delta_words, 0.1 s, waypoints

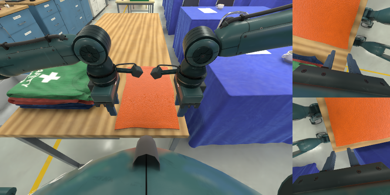R 112 316 238, 2 100 2, -1 -2 100, 36. L -107 315 242, -1 100 3, -1 3 -100, 38. Base. Head 0 48. Camera 1223, 0 74 67, 100 0 0

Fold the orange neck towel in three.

R left 10 down 40 near 10 tipnear 2 L right 10 down 40 near 10 tipnear 2 close 3 B500500500 E500498
